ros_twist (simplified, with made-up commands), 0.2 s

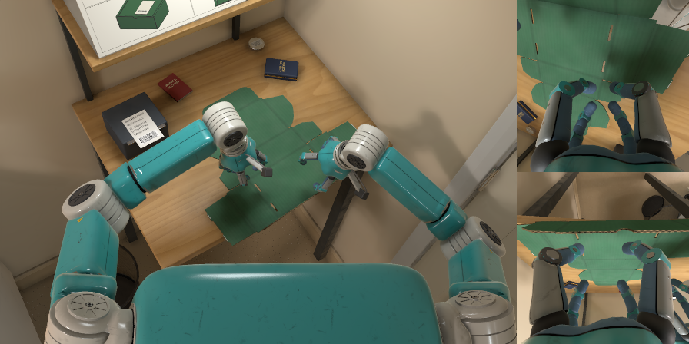R 482 -137 957, 34 22 -91, 15 95 29, 70, tips 0 -42 123, 44 0 124, 0 42 123, -42 0 123. L 481 35 951, 12 -23 -97, -99 -3 -11, 31, tips 0 22 122, 21 0 121, 0 -23 121, -21 0 121. Base. Camera -149 93 2031, 50 -7 -87, -3 -100 6

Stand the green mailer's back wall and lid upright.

right_twist: {linear: {x: 0.004, y: 0.042, z: -0.009}, angular: {x: -0.39, y: 0.57, z: 0.00}}
right_gripper: {position: 0.071}
right_thumb: {thumb_x: 0.000, thumb_y: 0.000, thumb_z: 0.000}
right_index: {index_x: 0.000, index_y: 0.000, index_z: 0.000}
right_middle: {middle_x: 0.000, middle_y: 0.000, middle_z: 0.000}
right_ring: {ring_x: 0.000, ring_y: 0.000, ring_z: 0.000}
left_twist: {linear: {x: 0.007, y: 0.049, z: 0.034}, angular: {x: -0.51, y: -0.16, z: 0.48}}
left_gripper: {position: 0.039}
left_thumb: {thumb_x: 0.000, thumb_y: 0.000, thumb_z: 0.000}
left_index: {index_x: 0.000, index_y: 0.000, index_z: 0.000}
left_middle: {middle_x: 0.000, middle_y: 0.000, middle_z: 0.000}
left_ring: {ring_x: -0.005, ring_y: 0.000, ring_z: 0.001}
cmd_vel: {linear: {x: 0.000, y: 0.000}, angular: {z: 0.00}}
